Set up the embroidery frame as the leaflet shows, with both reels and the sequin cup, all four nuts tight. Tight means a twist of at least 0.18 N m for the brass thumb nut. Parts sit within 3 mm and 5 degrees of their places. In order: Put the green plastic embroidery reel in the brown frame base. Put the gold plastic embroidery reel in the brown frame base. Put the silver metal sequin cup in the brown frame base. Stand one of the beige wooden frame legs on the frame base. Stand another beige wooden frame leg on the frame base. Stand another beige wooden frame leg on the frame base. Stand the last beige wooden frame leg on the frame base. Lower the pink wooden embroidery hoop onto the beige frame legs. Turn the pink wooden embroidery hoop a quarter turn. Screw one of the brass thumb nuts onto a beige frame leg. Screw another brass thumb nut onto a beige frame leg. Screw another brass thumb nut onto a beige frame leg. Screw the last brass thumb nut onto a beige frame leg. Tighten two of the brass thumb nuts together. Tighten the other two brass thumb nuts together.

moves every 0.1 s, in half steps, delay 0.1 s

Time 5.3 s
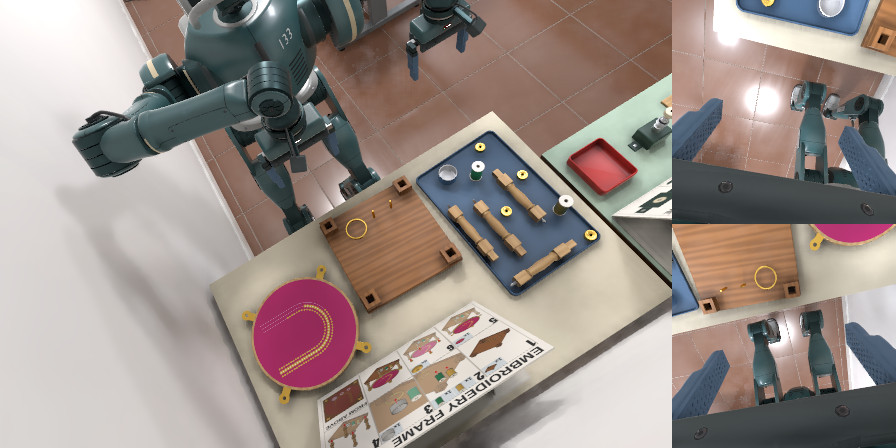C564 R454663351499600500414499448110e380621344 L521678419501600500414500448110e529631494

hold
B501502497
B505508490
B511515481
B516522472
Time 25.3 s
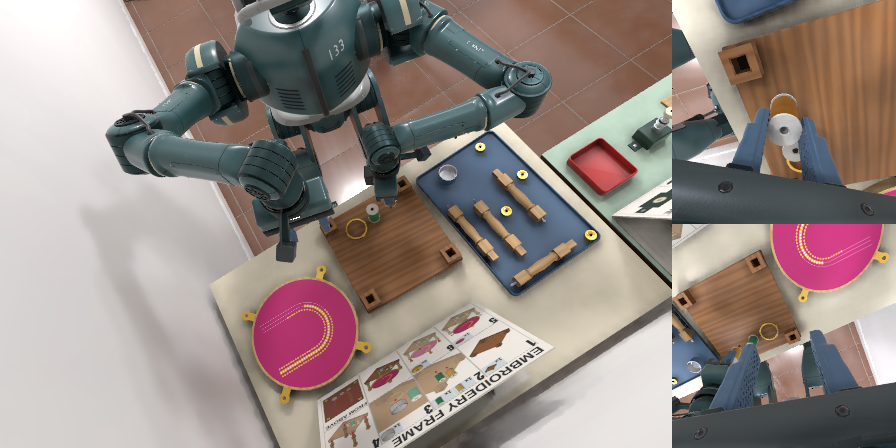C564 R458660316499600501404500471048e392625346 L490722361501600500503500400028e558673390

L500534500e501508502
L500528500e501512502
L500520500501500502500
hold
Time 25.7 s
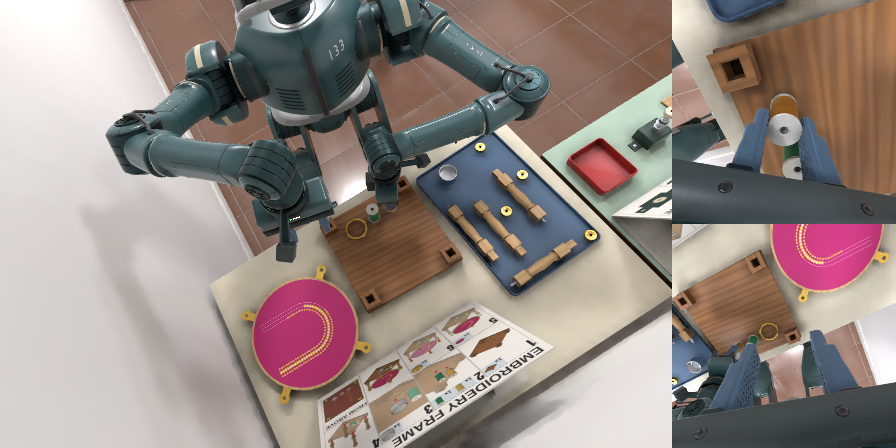C564 R458660316499600501404500471048e392625346 L490729361501600500503500400028e559675390

hold
hold
L500502500500500500513
hold
hold
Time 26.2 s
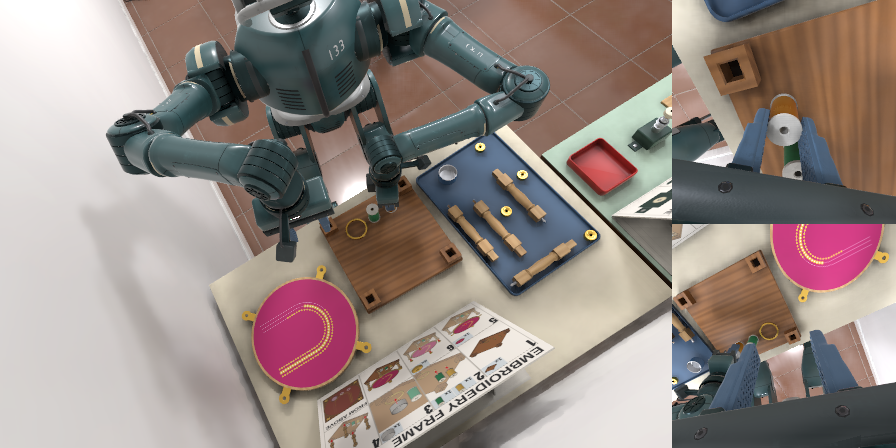C564 R458660316499600501404500471048e392625346 L490729361500600501503501400035e559675390

hold
L500486500
L504460503499496498500
L523450511500480496500
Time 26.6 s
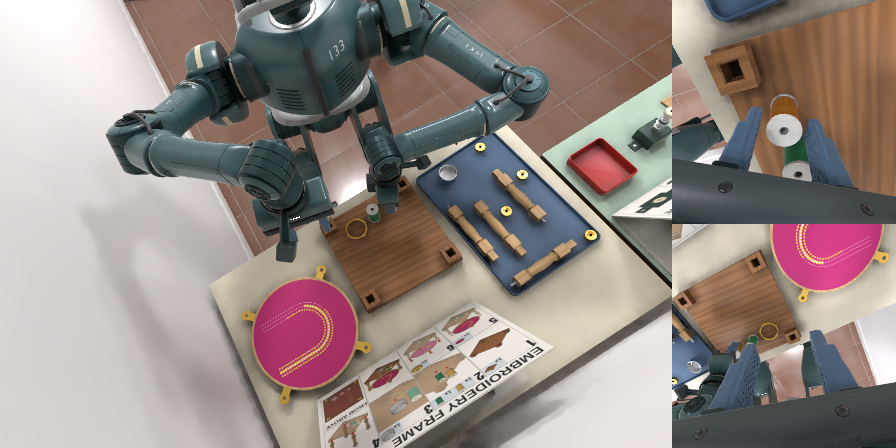C564 R458660316499600501404500471048e392625346 L490727361500600500503500400041e559673390

L557462526502456490500
L581484539504438485500
L587504543506432484500
L585516544508430485516
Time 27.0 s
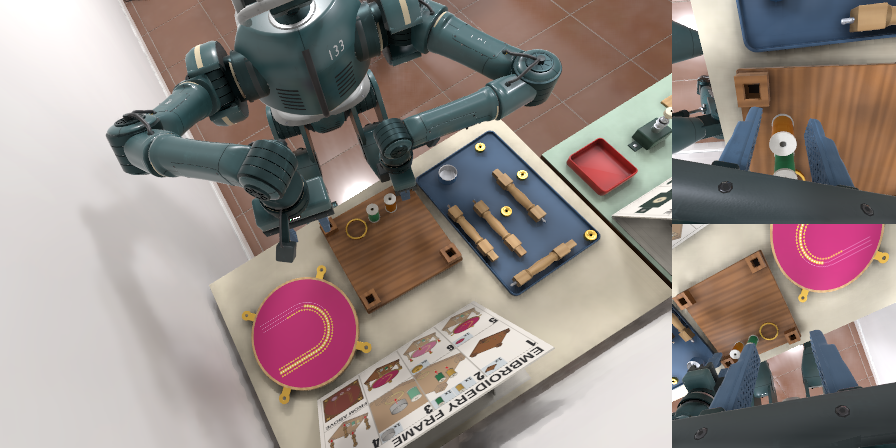C564 R458660316499600501404500471048e392625346 L503721367508600503538500407041e567670400

L586522545511428486500
L581526544512432488500
L567528539511440490500
L550530531507454492500
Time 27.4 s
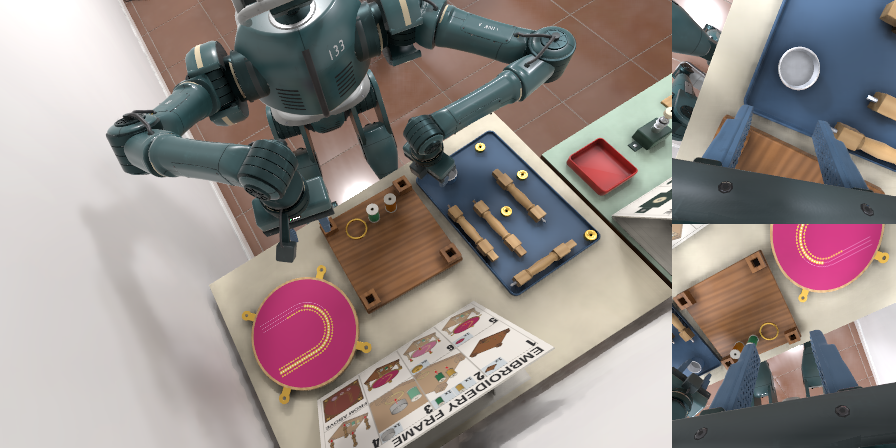C564 R458660316499600501404500471048e392625346 L521726377512598517579501438057e575672414

L530534521505476496500
L514530511502490499500
hold
hold
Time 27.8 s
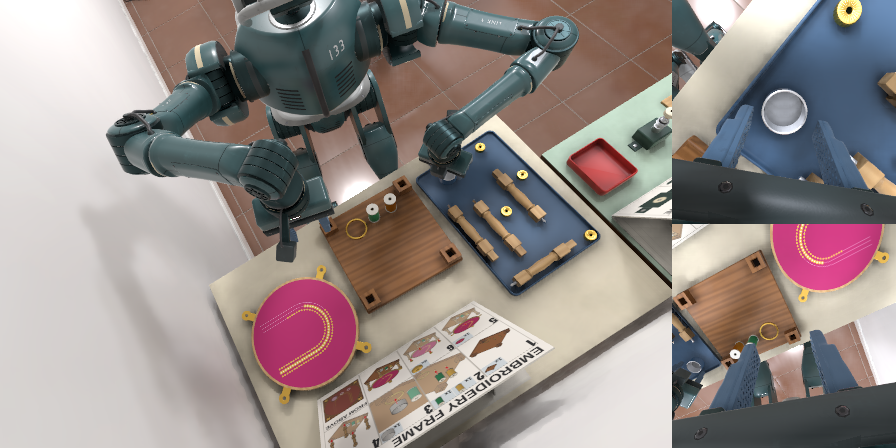C564 R458660316499600501404500471048e392625346 L527732381511597522588500453057e577674419

hold
hold
L503522505
L504540509e501506506
